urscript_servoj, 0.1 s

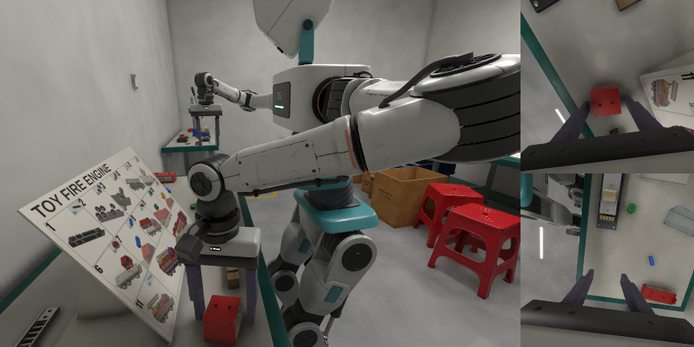R joints 81 70 -63 118 -85 108 -43, 380 -329 202, 0 0 -100, 100 0 0, 63. L joints 98 83 -118 117 -98 72 -72, 347 400 24, 0 0 -100, 96 -30 0, 84. Torso joints 357. Base. Camera 339 745 395, -16 -94 -30, -98 17 -1
servoj([1.4071, 1.2212, -1.1043, 2.0510, -1.4751, 1.8769, -0.7425]) # right
rq_move(129) # right
servoj([1.7075, 1.4566, -2.0561, 2.0460, -1.7185, 1.2559, -1.2625]) # left
rq_move(88) # left
set_torso([0.357])
set_base([0.000, 0.000, 0.0000])

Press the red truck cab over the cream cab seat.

rq_move(168) # left
